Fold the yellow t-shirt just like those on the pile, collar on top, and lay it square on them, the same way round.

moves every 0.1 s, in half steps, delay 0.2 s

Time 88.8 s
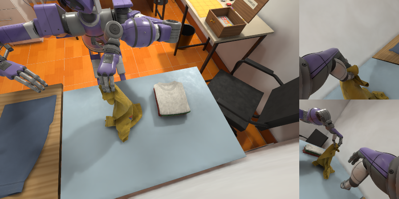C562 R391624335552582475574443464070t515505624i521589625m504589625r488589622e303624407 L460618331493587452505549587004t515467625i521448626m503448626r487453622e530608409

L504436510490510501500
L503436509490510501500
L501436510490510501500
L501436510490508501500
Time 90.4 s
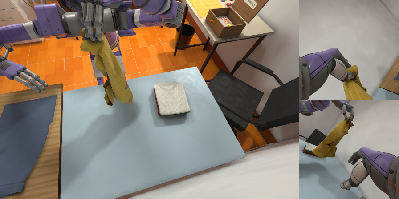C562 R391624335552582475574443464070t515505624i521589625m504589625r488589622e303624406 L460565340475571434525571566004t516467625i521448626m503448626r487453622e531594417

hold
hold
hold
hold
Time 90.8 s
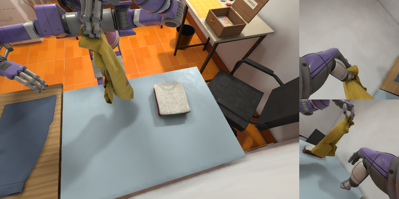C562 R391624335552582475574443464070t515505624i521589625m504589625r488589622e303624406 L460564340475571434525571566004t516467625i521448626m503448626r487453622e531594417

hold
hold
hold
hold
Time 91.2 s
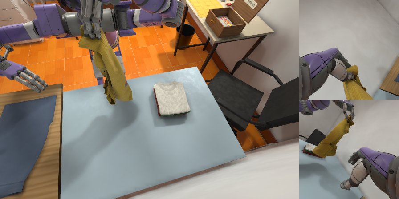C562 R391624335552582475574443464070t515505624i521589625m504589625r488589622e303624406 L460564340475571434525571566004t516467625i521448626m503448626r487453622e531594417

hold
hold
hold
hold
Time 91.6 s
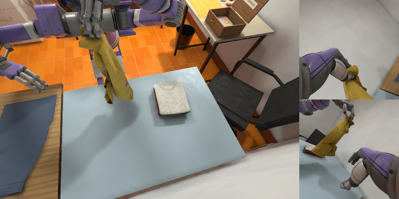C562 R391624335552582475574443464070t515505624i521589625m504589625r488589622e303624406 L460564340475571434525571566004t516467625i521448626m503448626r487453622e531594417

hold
hold
hold
hold
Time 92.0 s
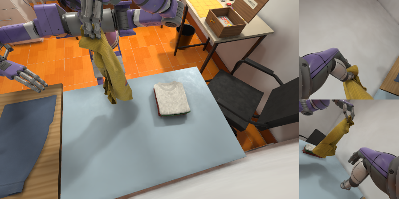C562 R391624335552582475574443464070t515505624i521589625m504589625r488589622e303624406 L460564340475571434525571566004t516467625i521448626m503448626r487453622e531594417

hold
hold
hold
hold
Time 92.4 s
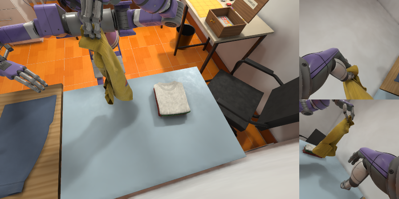C562 R391624335552582475574443464070t515505624i521589625m504589625r488589622e303624406 L460564340475571434525571566004t516467625i521448626m503448626r487453622e531594417

hold
hold
hold
hold
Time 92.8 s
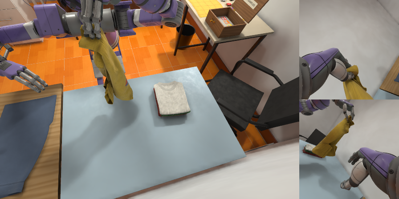C562 R391624335552582475574443464070t515505624i521589625m504589625r488589622e303624406 L460564340475571434525571566004t516467625i521448626m503448626r487453622e531594417

hold
hold
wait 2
R501502499503500497500 L501498499500504500500
R504504499506502494500 L504498499500508500500
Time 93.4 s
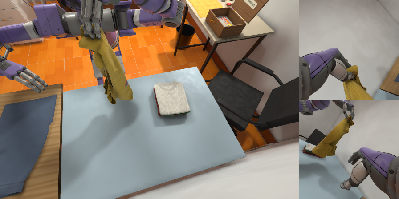C562 R391624335552582475574443464070t515505624i521589625m504589625r488589622e303624406 L460564340475571434525571566004t516467625i521448626m503448626r487453622e531594417

R506506497511506492500 L507500499500512500500
R509506497516508490500m500499500 L506500500500516500500
R509506497517506489500 L507502499501518499500
R509506497517506486500t500501500i500499500 L507500499501518499500
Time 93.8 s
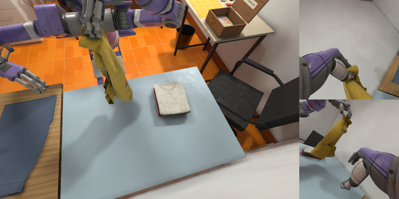C562 R393625335555581480569442457069t515505624i521589625m504589625r488589622e303624406 L461564340469571436531571564004t516467625i521448626m503448626r487453622e532596417

R509508497517508486500 L507500499500518500500
R509508497517508489500r500499500 L507500499500518500500
R509506497517506489500 L507500499500518500500
R509508497516506487500 L506500500500520500500
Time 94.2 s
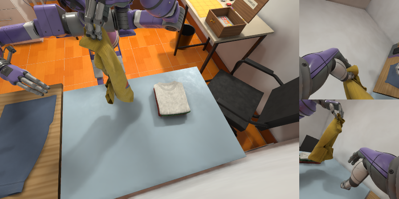C562 R395626335562577487561442446068t515505624i521588625m504589625r488589622e303625406 L462564340462571441539570559004t516467625i521448626m503448626r487453622e532599416

R509508497516508487500 L507500499500518500500
R509508497517508489500 L507500499500518500500e497506491
R509508497519508487500t500505500i500497500m500498500 L507500499501518499500
R509508497517508489500t500501500i500499500m500499500 L507500499501518499500
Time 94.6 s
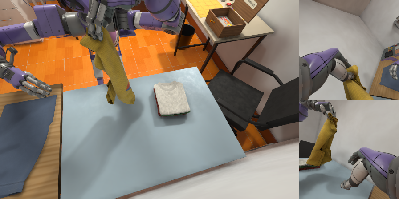C562 R397628334568573493553444436068t515505624i521588625m504589625r488589622e303625406 L463564340454571447547570553004t516467625i521448626m503448626r488453622e532602414

R509508497516506487500t500504500i500497500m500498500 L507500499500518500500
R509508497516506487500t500499500i500501500m500499500r500499500 L507500499500518500500
R509508497517508489500 L506500500500518500500
R509508497517508489500i500501500 L504502499500518500500
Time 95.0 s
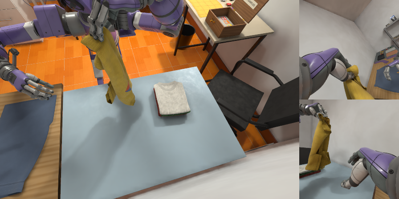C562 R399629334575566498544449426063t515508624i521586625m504587626r488588622e303626406 L465564340447572454554570547004t516467625i521448626m503448626r488453622e530604411

R509508497516506487500 L507500499501518499500
R509508497516506487500i500499500 L507500499501518499500
R507508499517508489500 L506500497500518500500
R507508499517508489500t500501500r500499500 L506500497500518500500
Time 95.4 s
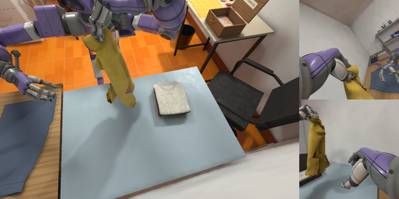C562 R401631333580559502536455418064t515507624i521587625m504587626r488588622e303627405 L466564340442572462561569539004t516467625i521448626m503448626r488453622e527605407

R509506497516508487500 L507500499500518500500
R510508499517506489500 L506500500501518499500
R510510499517506489500 L506500497501518499500
R509508497517508486500 L504498499500518500500
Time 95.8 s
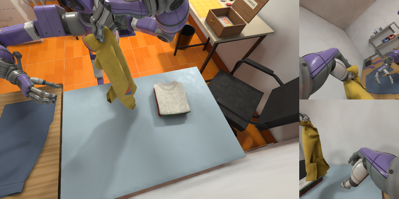C562 R403632333585552505527463411064t515508624i521586625m504587626r488587622e304628405 L467564340438572470565569531004t516467625i521448626m503448626r488453622e524604403

R507508499516508487500i500499500m500499500 L504500499500518500500
R508508500517506489500r500499500 L507500499500518500500
R510508499517506489500 L506500497501518499500
R509508497517508489500 L506500497500518497500
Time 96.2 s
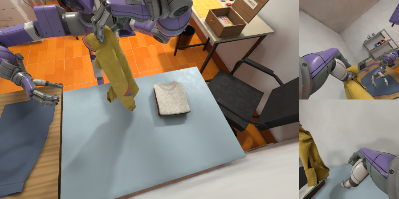C562 R405633333590543506520473406063t515508624i521586625m504586626r488587622e304629404 L468564340434572479569569522004t516467625i521448626m503448626r488453622e518602399

R509508497516508487500t500501500m500499500 L504500499499518499500
R508508500516508487500t499500500r500499500 L504500499500516500500
R508508500519508487500t500505500i500497500m500498500 L506500497501518499500
R507508499517506489500t500500499i500499500m500499500 L506500497501518499500
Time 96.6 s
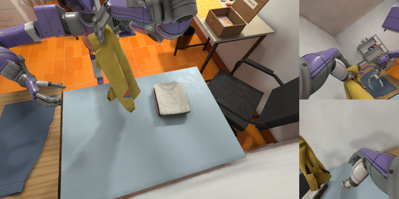C562 R407635333594534506512483402062t515508624i521586625m504585626r488586622e304630404 L469564340432573488572569512004t516467625i521448626m503448626r488453622e512597396

R509508497516506487500t501500500 L503500497500514500500
R510508499517508489500t500499500 L501500501500510500500
R508506500516506490500
R504504499510504493500 L500502503
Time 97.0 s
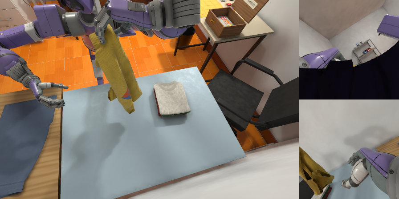C562 R409636332597525505506495400060t515509624i521584625m504584626r488585622e305631403 L470564340432573496573569505004t516467625i521448626m503448626r488453622e500587395

R501504499504502496500 L501502501e497494500
L503500500500500500500e490490501
L499498501
hold
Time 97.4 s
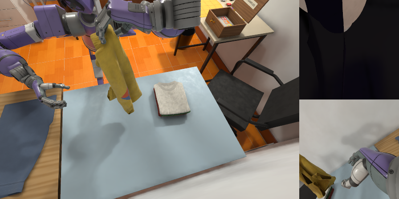C562 R410637332598521504504500400060t515509624i521584625m504584626r488585622e305632402 L471564340432573496573568504004t516467625i521448626m503448626r488453622e499585395

hold
hold
hold
hold
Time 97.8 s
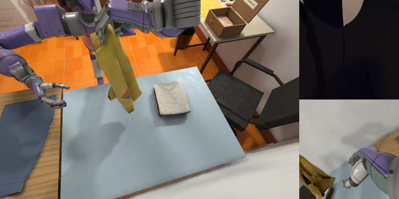C562 R410637332598521504504499400060t515509624i521584625m504584626r488585622e305632402 L470564340432573496573568504004t516467625i521448626m503448626r488453622e499586395

hold
hold
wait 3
R515502507t500501500i500499500m500499500r500499500
R532504513t500503500i500497500m500497500r500498500
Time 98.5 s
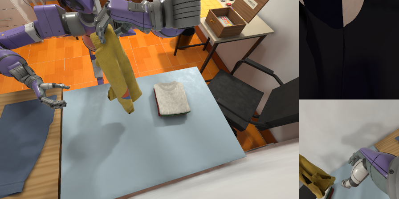C562 R410637332598521504504499400060t515509624i521584625m504584626r488585622e305632402 L470564340432573496573568504004t516467625i521448626m503448626r488453622e499586395

R551508517501500499500t500507500i500496500m500498500r500497500e520548472
R565508523500500497500t500502500i500498500m500498500r500499500e531566464
R569508525500500497500t500505500i500497500m500498500r500497500e541578462
R569508525500500497500t501513498i500492499m500494499r500495499e550582462 Le494492500
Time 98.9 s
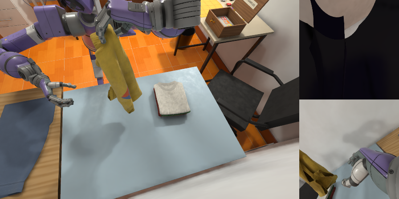C562 R420638336598520504505500400052t515514624i521581625m504582626r488583622e309642397 L470564340432573496573568504004t516467625i521448626m503448626r488453622e500586395

R569508525500500497500t500501500i500499500m500499500e557578464
R568508526500500497500t500509499i500494500m500496499r500496500e564574465 Le494494500
R572508528500500497500t499496501i500500501m500498500e571570467
R572508528501500496500t499499500i500498500r500498500e575564471
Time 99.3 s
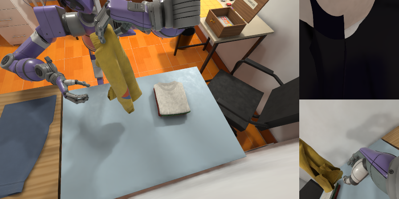C562 R435640341598518504504500400043t516520624i521577625m504578625r488578621e321659389 L470564340432573496573568504004t516467625i521448626m503448626r488453622e499586395

R572508528500500497500t500499500i500499500r500498500e578558477 Le494494500
R568510526500500497500t500501500i500498500m500498500r500497500e577552481 Le487488501
R554508520500500497500t500502500i500498500m500499500e561538488 Le487488501
R539504515t501509499i500494499m500497500 Le489488500
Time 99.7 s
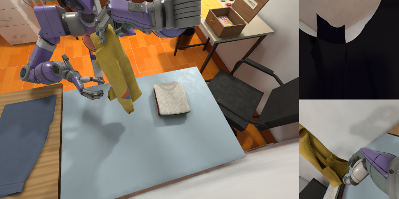C562 R450642347599515504504500400039t515520624i521574625m504576625r488575622e338672384 L471564340432573496573568504004t516467625i521448626m503448626r488453622e500587395

R521502507t500501500i500499500m500500501
R499502499t500498500i500501500m500499500 Le507506499
hold
L500502497
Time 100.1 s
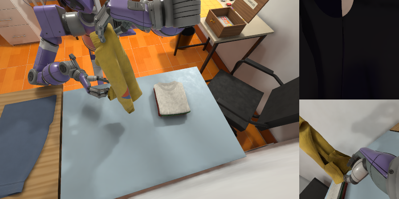C562 R454642349599515504504500400035t515523624i521572625m504574626r488574622e342674383 L470564340432573496573568504004t516467625i521448626m503448626r488453622e499586395

hold
hold
hold
Re494490494
Re490484493
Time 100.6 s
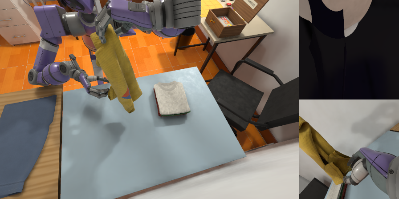C562 R454642348599515504504500400037t515521624i521573625m504574625r488574622e342674383 L471564340432573496573568504004t516467625i521448626m503448626r488453622e500586395

hold
hold
hold
hold
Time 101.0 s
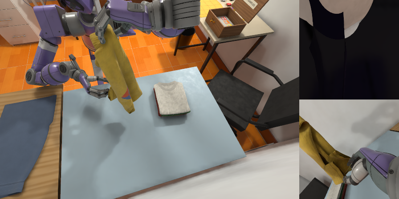C562 R454642348599515504504500400037t515521624i521573625m504574625r488574622e340672382 L470564340432573496573568504004t516467625i521448626m503448626r488453622e500586395

hold
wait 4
Re485472487
Re472444474
Re469434471
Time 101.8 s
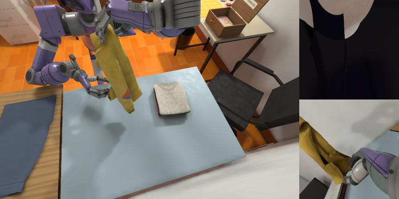C562 R454642348599515504504500400037t515521624i521573625m504574625r488574622e339670381 L470564340432573496573568504004t516467625i521448626m503448626r488453622e500586395

Re473432473
Re479432476
Re485434479
Re487436481
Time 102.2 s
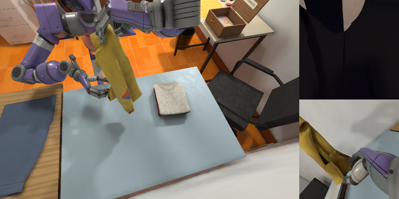C562 R454642348599514504504500400037t515521624i521573625m504574625r488574622e334656375 L470564340432573496573568504004t516467625i521448626m503448626r488453622e499586395

Re492438483
Re496442484
Re499438484
Re500438486
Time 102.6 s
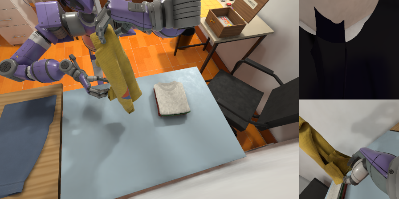C562 R454642348599514504504500400037t515521624i521573625m504574625r488574622e332643371 L471564340432573496573568504004t516467625i521448626m503448626r488453622e500586395

Re502454490
hold
R500500500
hold
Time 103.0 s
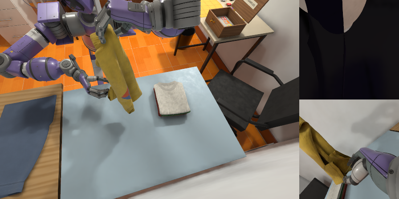C562 R454642348599515504504500400037t515521624i521573625m504574625r488574622e332634369 L470564340432573496573568504004t516467625i521448626m503448626r488453622e499586395

hold
R508500500
R518502502
R531504503e530526485
R537504503e537536483
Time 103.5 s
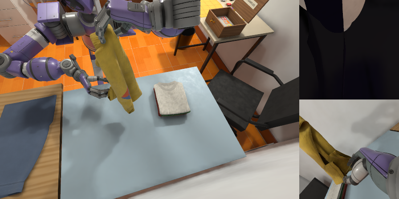C562 R456642349599515504505500400037t515521624i521573625m504574625r488574622e334634368 L470564340432573496573568504004t516467625i521448626m503448626r488453622e499586395

R541506505e543538483
R541506505e544536485
R541506505e544538488
R540506503e544538491
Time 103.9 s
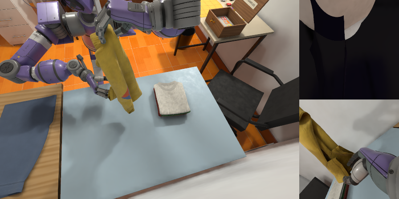C562 R464643350599515505505500400037t515521624i521573625m504574625r488574622e342642365 L470564340432573496573568504004t516467625i521448626m503448626r488453622e500587395

R540504503e544538493
R540504503499502499500e545538495
R532504505e537532498
R521502502e525524500
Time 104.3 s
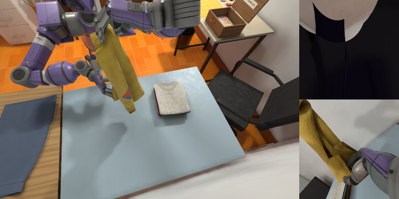C562 R473645350599514504504500400037t515521624i521573625m504574625r488574622e352650363 L470564340432573496573568504004t516467625i521448626m503448626r488453622e500586395

R510502502501500499500
hold
R500500500
hold
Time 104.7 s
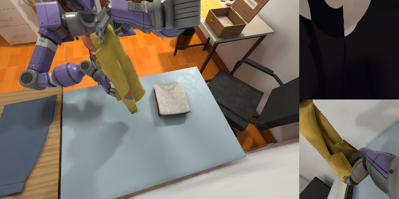C562 R476645350599514504504500400037t515521624i521573625m504574625r488574622e356653363 L470564340432573496573568504004t516467625i521448626m503448626r488453622e500586395

hold
hold
hold
hold
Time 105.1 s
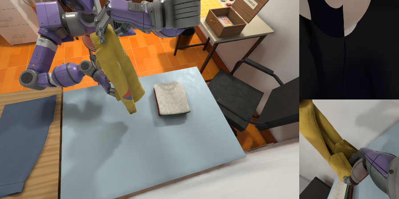C562 R476645350599514504504500400037t515521624i521573625m504574625r488574622e356653363 L470564340432573496573568504004t516467625i521448626m503448626r488453622e500586395

hold
hold
hold
hold
hold
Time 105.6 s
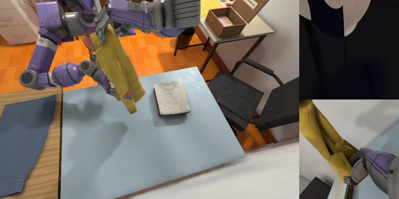C562 R476645350599514504504500400037t515521624i521573625m504574625r488574622e356653363 L470564340432573496573568504004t516467625i521448626m503448626r488453622e500586395

hold
hold
hold
hold
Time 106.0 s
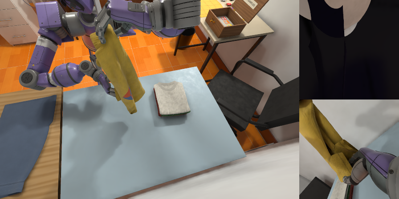C562 R476645350599514504504500400037t515521624i521573625m504574625r488574622e356653363 L470564340432573496573568504004t516467625i521448626m503448626r488453622e500586395

R513500502t500501500i500498500m500498500r500498500e516512502
R525498506t500505500i500497500r500494500e531526503
R530498507t500501500i500498500r500498500e537532506
R527498505t500504500i500497500m500499500r500496500e534530506
R517498503t501517496i500490498m500494499r500496500e521520504
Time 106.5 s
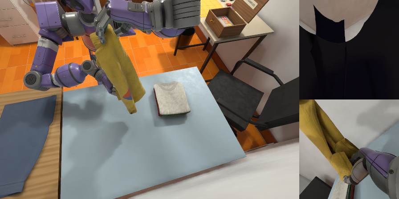C562 R480645351599514504504500400032t515524624i521570625m504572625r488570622e361658364 L471564340432573496573568504004t516467625i521448626m503448626r488453622e500587395

Rt500501500i500499500m500499500r500499500e507508501
Rt501510498i500494499m500496499r500496500
Rt499491502i500505501m500501501r500503500
hold
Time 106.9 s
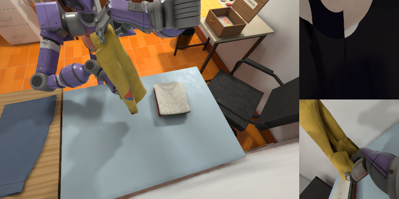C562 R482644352599514504504500400021t516531623i521566625m504569625r488567622e363660364 L470564340432573496573568504004t516467625i521448626m503448626r488453622e499586395

hold
hold
hold
hold
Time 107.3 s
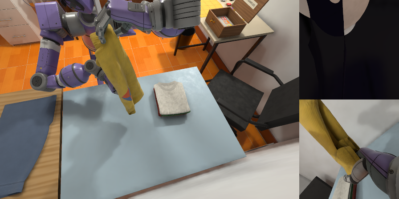C562 R482644352599514504504500400029t515525624i521569625m504569626r488570622e363660364 L470564340432573496573568504004t516467625i521448626m503448626r488453622e499586395

Rt500505500i500496500m500495500r500495500
hold
Rt500505500i500495500m500494500r500495500
Rt500504500i500495500m500494500r500495500
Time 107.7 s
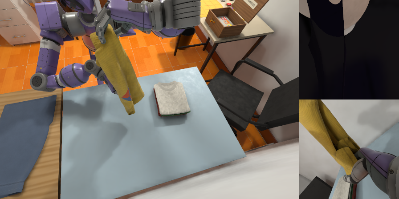C562 R482644352599514504504500400023t515528624i521566625m504566626r488566622e363660364 L470564340432573496573568504004t516467625i521448626m503448626r488453622e499586395

Rt500503500i500495500m500494500r500495500
Rt500503500i500495500m500494500r500495500
Rt500504500i500495500m500494499r500495500
Rt500504500i500495500m500494499r500495500
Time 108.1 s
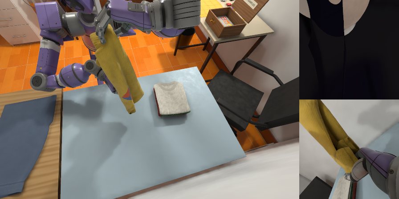C562 R482644352599514504504500400013t515532624i521560625m504559626r488561622e363660364 L470564340432573496573568504004t516467625i521448626m503448626r488453622e500586395

Rt500504500i500495500m500495500r500495500
Rt500504500i500495500m500496500r500495500
Rt500504500i500495500m500495500r500495500
Rt500504500i500494500m500495500r500495500
